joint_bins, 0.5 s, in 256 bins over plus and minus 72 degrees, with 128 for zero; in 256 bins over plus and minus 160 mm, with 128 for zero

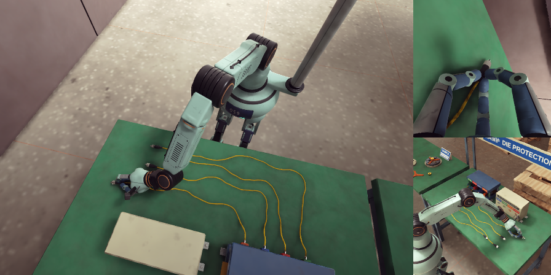R joints 11 62 74 92 -47 15, 645 -318 27, 26 -81 -53, -77 -50 39, 7, tips 0 -11 145, 12 7 144, -7 8 145. Torso joints 305. Base. Camera 755 68 867, -46 -16 -87, -39 92 4

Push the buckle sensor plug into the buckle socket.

128 109 159 89 143 148 0 128 128 128 128 128 128 128 128 128 128 128 128 128
